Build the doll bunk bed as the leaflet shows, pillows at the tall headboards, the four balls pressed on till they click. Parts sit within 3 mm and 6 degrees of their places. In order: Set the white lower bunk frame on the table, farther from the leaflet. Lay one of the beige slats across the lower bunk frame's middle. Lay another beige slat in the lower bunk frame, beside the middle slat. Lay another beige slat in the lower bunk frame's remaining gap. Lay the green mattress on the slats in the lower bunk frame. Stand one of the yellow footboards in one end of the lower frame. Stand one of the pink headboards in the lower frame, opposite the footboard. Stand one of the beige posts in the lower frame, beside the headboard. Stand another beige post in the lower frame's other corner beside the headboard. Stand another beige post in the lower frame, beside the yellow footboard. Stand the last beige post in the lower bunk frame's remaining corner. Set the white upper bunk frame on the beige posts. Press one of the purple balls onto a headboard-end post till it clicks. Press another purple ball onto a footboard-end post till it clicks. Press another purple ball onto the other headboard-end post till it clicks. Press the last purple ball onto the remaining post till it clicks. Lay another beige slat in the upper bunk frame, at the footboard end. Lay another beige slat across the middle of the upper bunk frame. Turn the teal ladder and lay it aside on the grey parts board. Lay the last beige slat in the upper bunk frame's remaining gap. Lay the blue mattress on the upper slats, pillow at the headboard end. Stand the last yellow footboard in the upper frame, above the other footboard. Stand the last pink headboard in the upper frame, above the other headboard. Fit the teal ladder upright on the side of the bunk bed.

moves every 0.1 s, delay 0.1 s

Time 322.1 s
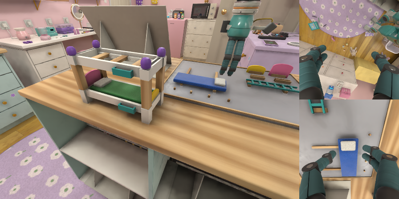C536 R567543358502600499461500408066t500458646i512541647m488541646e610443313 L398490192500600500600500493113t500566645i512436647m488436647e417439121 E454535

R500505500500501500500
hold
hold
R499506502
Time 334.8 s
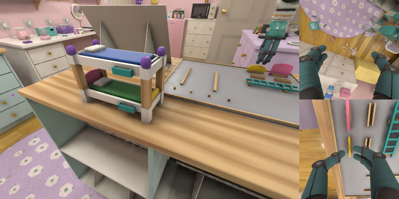C536 R624547392503600500459501409020t500481645i512518646m488518646e600463325 L398489192500600500600500493113t500566645i512436647m488436647e417438121 E454535

R500514499
R501512500
R500507500
hold
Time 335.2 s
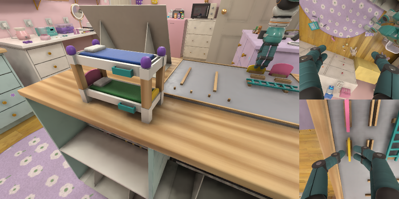C536 R624552392502600499459500409020t500481645i512518646m488518646e599468326 L398489192500600500600500493113t500566645i512436647m488436647e417438121 E454535

hold
hold
Rt500504500i500496500m500496500
Rt500505500i500495500m500495500
hold
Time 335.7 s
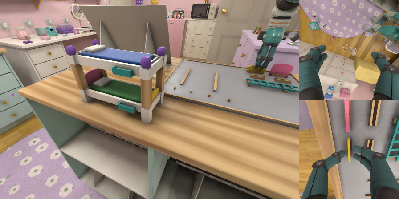C536 R624552392503600499459500409016t500483645i512516646m488516646e599468326 L398489192500600500600500493113t500566645i512436647m488436647e417438121 E454535

Rt500505500i500495500m500495500
Rt500505500i500495500m500495500
Rt500505500i500495500m500495500
Rt500505500i500495500m500495500
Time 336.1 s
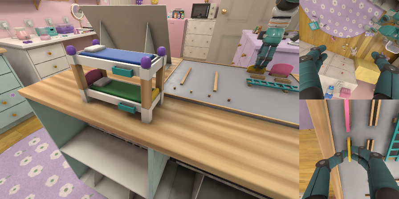C536 R624552392503600499459500409005t500489645i512511647m488511647e599468326 L398489192500600500600500493113t500566645i512436647m488436647e417438121 E454535

Rt500501500i500499500m500499500
Rt500505497i500496498m500496498
Rt500510495i500492496m500492496
Rt500513493i500490495m500490495
Rt500512494m500491496
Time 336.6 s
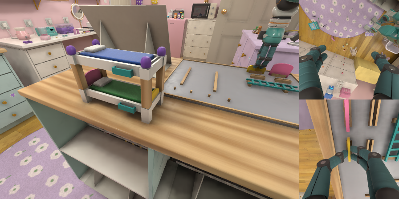C536 R624552392503600499459500409002t500490645i512509646m488509646e599468326 L398489192500600500600500493113t500566645i512436647m488436647e417438121 E454535

Rt500512494
hold
hold
R500488500
R499473499500499500500
